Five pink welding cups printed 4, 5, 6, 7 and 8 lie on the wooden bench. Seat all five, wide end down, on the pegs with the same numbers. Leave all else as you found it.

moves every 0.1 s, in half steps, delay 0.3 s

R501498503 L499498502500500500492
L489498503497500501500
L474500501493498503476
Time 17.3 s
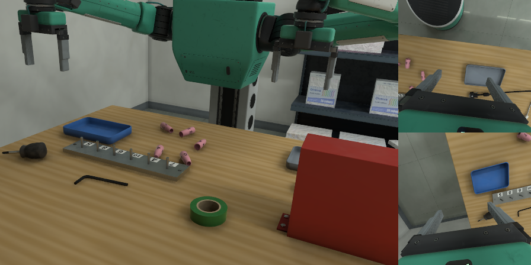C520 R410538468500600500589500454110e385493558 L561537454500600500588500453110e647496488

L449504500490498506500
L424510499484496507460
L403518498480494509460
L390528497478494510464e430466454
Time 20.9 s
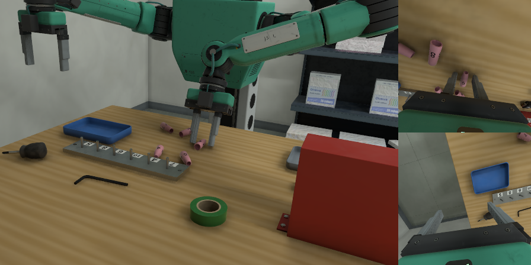C520 R410538468500600501589500454110e385493558 L505576453485591463593500462037e601494461

L502500501500500500472
hold
L502500501500500500500
hold
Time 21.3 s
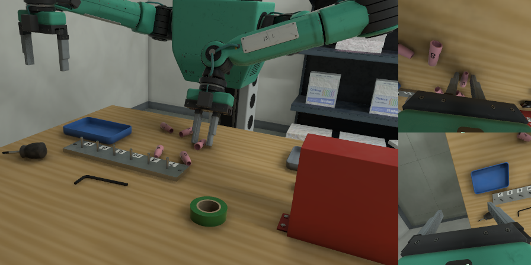C520 R410538468500600501589500454110e385493558 L505577453485591462593499462028e600494461

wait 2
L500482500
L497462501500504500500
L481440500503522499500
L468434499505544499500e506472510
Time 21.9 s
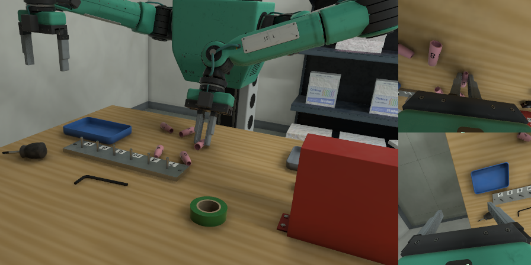C520 R410538468500600501589500454110e385493558 L505577453485591462592500462016e601495461

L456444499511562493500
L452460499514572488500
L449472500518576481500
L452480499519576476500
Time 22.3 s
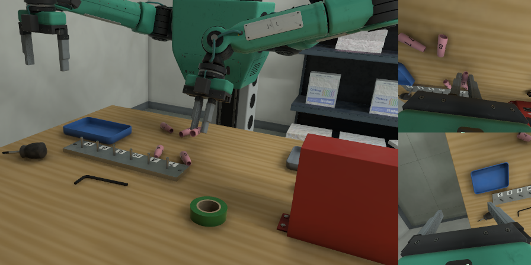C520 R410537468500600501589500454110e385493558 L502567452480592467585500448016e602490462

L455486501516576470500e411500484
L459490499512574465500e398496488
L460492497507574465500e387496493
L461496495503574464500
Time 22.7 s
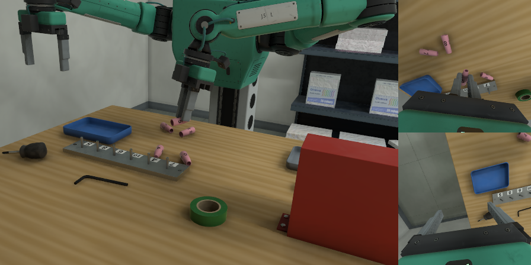C520 R410538468500600501589500454110e385493558 L492560452481598490547500412015e594489461

L461496491496574463500
L461494488492574463500
L460496485486572466500e394490521
L458496484482574468500e403486526
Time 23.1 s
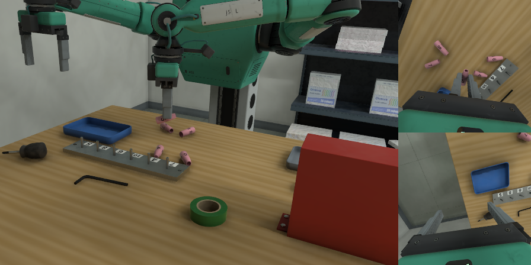C520 R410538468500600501589500454110e385493558 L483559451504600500495500400015e573488460

L457494482476574470500e416486527
L454492480474572473500e431488526
L451492480469572477500e442484526
L450492479467574481500e456484523
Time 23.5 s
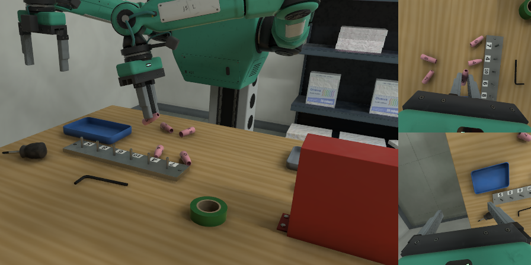C520 R409538468500600501589500454110e385493558 L474559448525595483444500417015e552486464

R502498501 L447492480464574486500e471486518
L442494480464574490500e482486515
L438496479459572494500e486488512
L432494481456568499500e485492510
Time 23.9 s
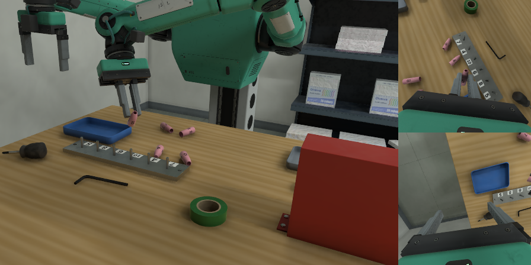C520 R409538468500600501589500454110e385493558 L464558443524583450410500457015e539482469

L425494481450556505500
L422500482449540507500e457532509
L440510487461522507500e462556498
L462516494475508506500e472552497
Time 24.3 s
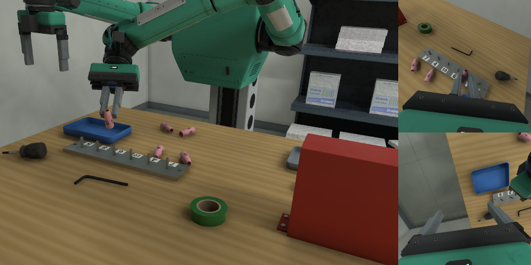C520 R409538468500600501589500454110e385493558 L450557439495564423400500507015e536479472

L485510498490502506500
hold
hold
hold
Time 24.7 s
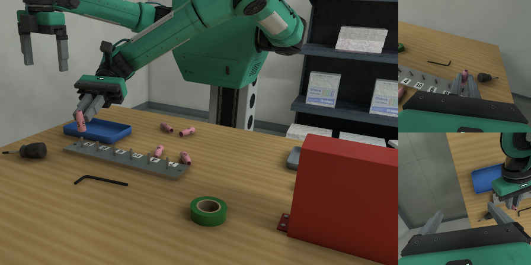C520 R409538468500600501589500454110e385493558 L437559436477540411403501525015e528487473

L503500499
hold
hold
L505500499
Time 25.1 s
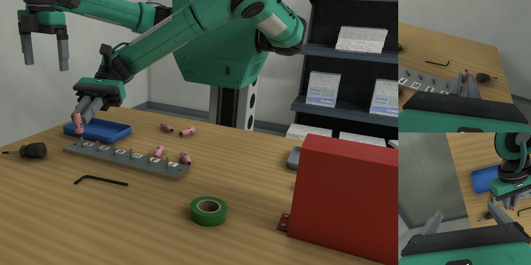C520 R409538468500600500589500454110e385493558 L436559436476539411403500526015e528488473

hold
hold
hold
L502504508496500502500
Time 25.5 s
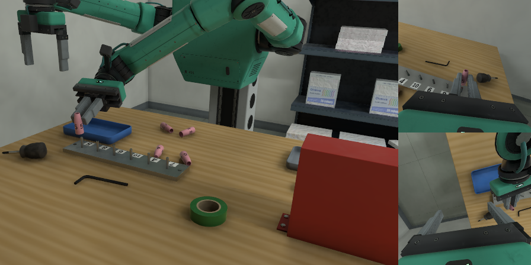C520 R409538468500600500589500454110e385493558 L437560436477539411403500525015e528488473

L503512514493500503500
L504522512495500501500
L503526507e496536491
L503528502e501542487
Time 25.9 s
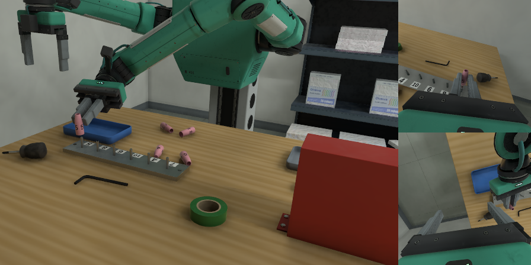C520 R409538468500600501589500454110e385493558 L437561437476538410403499526015e528488473

L504528500e503540488
L502520501e500530493
L502514501
hold
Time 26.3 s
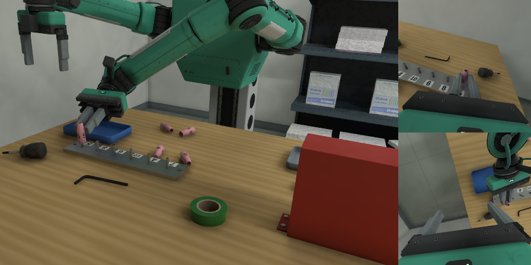C520 R409538468500600501589500454110e385493558 L437566438476536410403500525015e527494472

hold
hold
L503502502500500500513
hold
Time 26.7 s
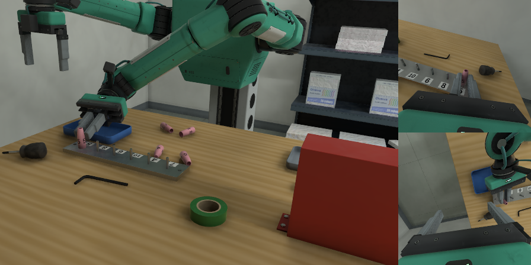C520 R409538468500600500589500454110e385493558 L437569438476535410403499526015e526498471

hold
hold
hold
hold
hold
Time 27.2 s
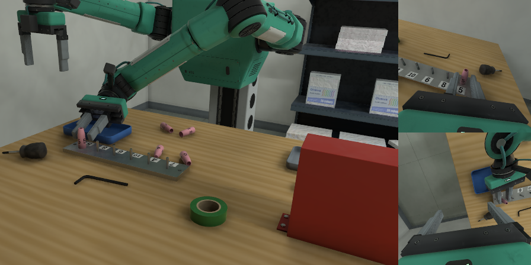C520 R409538468500600501589500454110e385493558 L437569438476535410403500526028e526498471

hold
L502496501
L502494501
hold
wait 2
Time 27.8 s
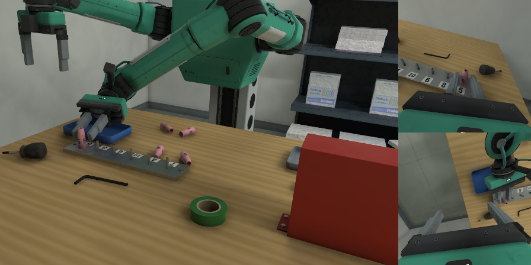C520 R409538468500600501589500454110e385493558 L437569438476536410403499526028e526498471

L503480502
L503458502503500499500
L509436501511500497500
L520432498522500494500
L542460492546496490500
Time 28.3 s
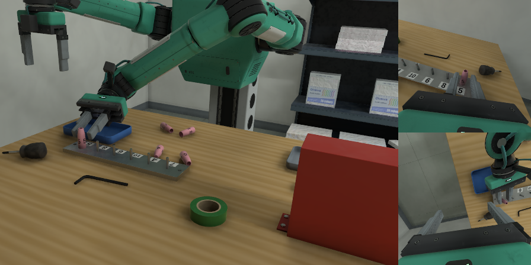C520 R409538468500600501589500454110e385493558 L437568438476536410403500526028e527497471

L562494490568494484500e580480471
L571512491580494483500
L575514496582492484497
L576514497582492484500
